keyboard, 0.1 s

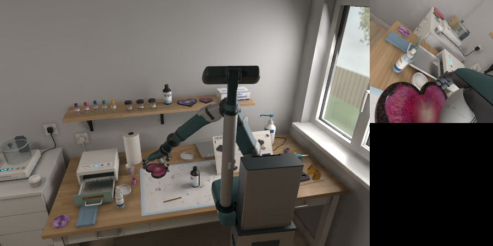R -185 905 1224, 2 100 7, -97 0 24, 96, tips 15 -23 117, 21 116 117, 4 119 118. Base. Camera 1121, -1 45 89, 100 2 0

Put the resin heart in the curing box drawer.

B -7 0 -2.2
